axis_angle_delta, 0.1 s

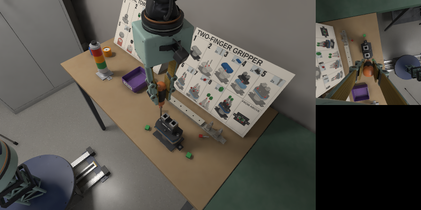R 686 -457 243, -1 0 -100, -95 31 1, 31. Base. Camera 428 -722 687, 40 44 -80, 73 -69 -1

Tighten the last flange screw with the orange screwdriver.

position: 0.1 0.0 0.0; rotation: 0.00 0.00 1.00 21.5; gripper: 0.0
base: 0.0 0.0 0.0
